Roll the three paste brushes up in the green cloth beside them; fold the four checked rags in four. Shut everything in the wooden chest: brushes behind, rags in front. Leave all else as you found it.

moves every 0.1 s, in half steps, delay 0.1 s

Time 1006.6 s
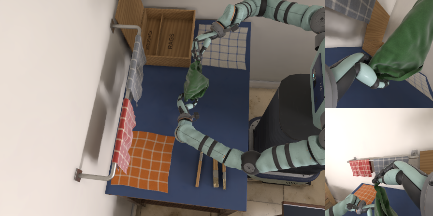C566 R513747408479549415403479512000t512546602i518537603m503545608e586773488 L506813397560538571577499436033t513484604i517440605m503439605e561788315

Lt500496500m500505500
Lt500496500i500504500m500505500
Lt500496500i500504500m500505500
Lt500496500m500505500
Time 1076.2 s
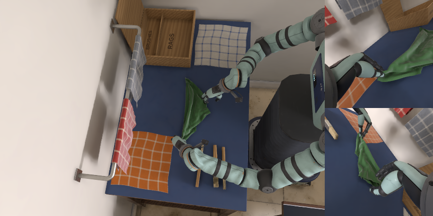C566 R529820395500600500400500495030t513518604i518561605m504561605e592804454 L491830351507593536584514447000t512462605i518457606m502460606e575801300

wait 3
R502498502
R502498504
hold
hold
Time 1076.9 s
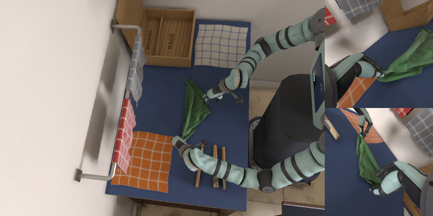C566 R529820395500600500400500495030t513518604i518561605m504561605e592804454 L491830352507593536584514447000t512462605i518457606m502460606e575801300

hold
L502498502t502484493i498513494m502505497
L502500502t501498498i499502498m501496499
L502500500t501513500i500489500m501484500
L502502500t501519500i499486500m501480501
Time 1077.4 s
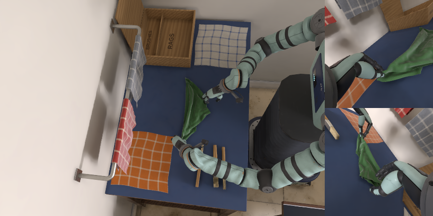C566 R529820395500600500400500495030t513518604i518561605m504561605e592804454 L491831352507593536584514447000t512464604i518454606m502455605e575801300

Lt501520499i499484499m501483499
L502500502t500511499i500491499m501492499
Lt500504500i500496500m500498500
Lm500501500
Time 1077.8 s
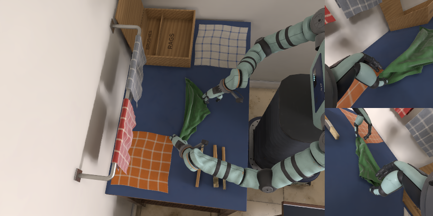C566 R529820395500600500400500495030t513518604i518561605m504561605e592804454 L491832352507593536584514447030t513482604i518440605m503440605e576801301

Li500501500
Li500501500
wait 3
R503496506498498500500 L502492500498500502500
R504496512496494501500 L502484498494502503500
R505494522492490503500 L501476494492504503500
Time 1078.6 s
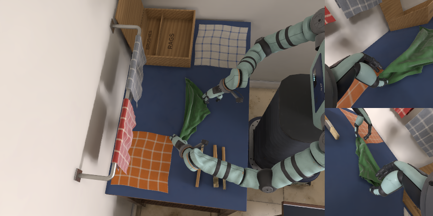C566 R529820396500600499400500493030t513518604i518561605m504561605e592804456 L491831351507593535584514447029t513482605i518440605m503440605e575801300

R506494529488488504500 L501468492490506503500
R507494535486484504500 L503464494488506504500
R507494537485482506500 L505464495487508506500
R507498535484482504500 L511470505487510506500
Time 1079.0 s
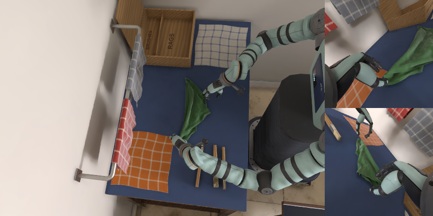C566 R530819402497599490402496483030t513518604i518561605m504561605e597803468 L491825349505596527581512442029t513482605i518441605m503440605e573798297

R506498533486482504500 L520474518488510504500
R506500531488482504500 L530478530490510503500
R506504529490482503500 L539482539490512503500
R506504531490482503500 L542484543492514503500
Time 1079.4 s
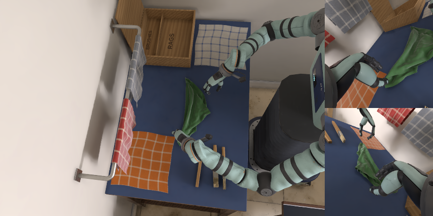C566 R531820409497598480405491470030t513518604i518561605m504561605e603801478 L496820354504598518576509435029t513482605i518441605m503440605e573797297

R506504531488482504500 L542486545492514503500e502508516
R504502530488482504500 L542486545492514503500
R506504528490484503500 L542488545492514503500
R505504526490484503500 L540496545492512503500
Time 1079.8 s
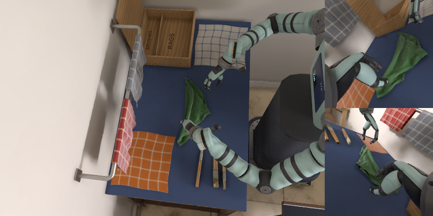C566 R531821415497596472411485458030t513518604i518561605m504561605e609799485 L504818364503599511568507427029t513482605i518441605m503440605e573799300

R505504524490484503500 L538504546492510503500
R503504522492486503500 L536510546494510503500
R502502518492488503500 L536516546494510501500
R504502516492488501500 L536520546494510501500
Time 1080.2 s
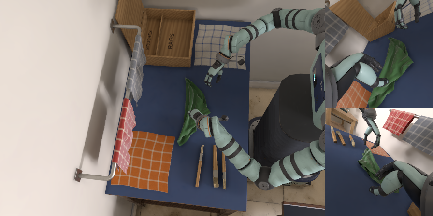C566 R532822420499594465416480449030t513518604i518561605m504561605e612796489 L512820374501600505562504422029t513482605i518441605m503440605e574801304

R504504518492488501500 L534520546496510501500
R504504516492488501500 L532518542496508501500
R504502514494490501500 L529516537496508502500e508512529
R502500512496492502500 L524510529498506502500
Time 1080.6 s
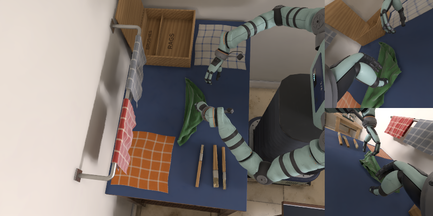C566 R532824424501592460422476443030t513518604i518561605m504561605e613795491 L519825384501600501557501418029t513482605i518441605m503440605e575803310

R501500508496494502500 L516506518498504500500
R502498502 L509502507
hold
hold
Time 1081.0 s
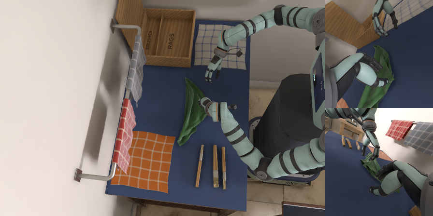C566 R532824426502591458424474441030t513518604i518561605m504561605e614795491 L522827388500600500554500416029t513482605i518441605m503440605e576804312

hold
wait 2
R501498496 L500498498
hold
R502496498
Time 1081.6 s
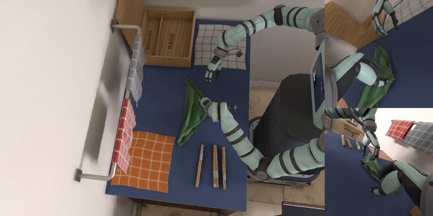C566 R532824425502591458424474441030t513518604i518561605m504561605e614796491 L522827387500600500554500416029t513482605i518441605m503440605e576804312

hold
hold
R499496490501502504500 L504492483504502499500
R498496482501504508500 L504488467510502497500
R494494472504508512500 L504486453513502492500
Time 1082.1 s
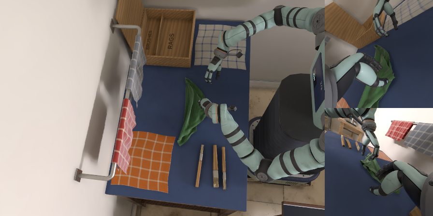C566 R532824424498591458424472442030t513518604i518561605m504561605e614797490 L522826384501600503554502416029t513482605i518441605m503440605e577804308

R491492465504510518500 L504482441517504490500
R491492463505510520500 L506482437519506490500
R489494461502510518500 L504482439519506491500
R485500460502510518500 L505488447519506491500
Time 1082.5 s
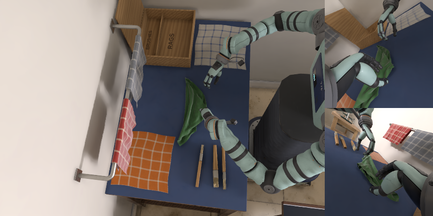C566 R528823415482591462424462447030t513518604i518561605m504561605e615802484 L523822370509598519551512415029t513482605i518441605m503440605e581804297

R480506456502510518500 L506494455519506491500e523504473
R480510454504512516500 L505498459517506494500e522506479
R480512454504512516500 L505498461517506494500e518504480
R478512456502510516500 L507498463517506494500e516502482
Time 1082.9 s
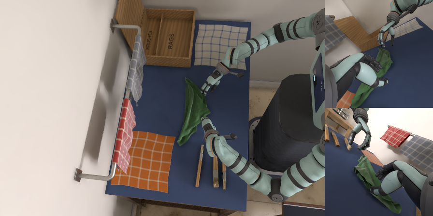C566 R524826406470589465425455452030t513518604i518561605m504561605e615810472 L524821363515594530548520414029t513482605i518441605m503440605e586805291

R479512460502510514500 L506498465515506494500e514500486
R486514472501508510500 L505498475509504495500
R492516483501504506500 L505498489506504497500
R495518491 L502498498
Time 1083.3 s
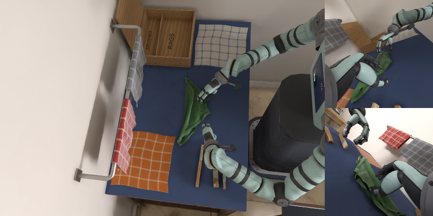C566 R519829399461586468426450455030t513518604i518561605m504561605e615814462 L525821357519591537545526415029t513482605i518441605m503440605e588805288

R496516497
R496512497
R494510497
R494504497 L504498499
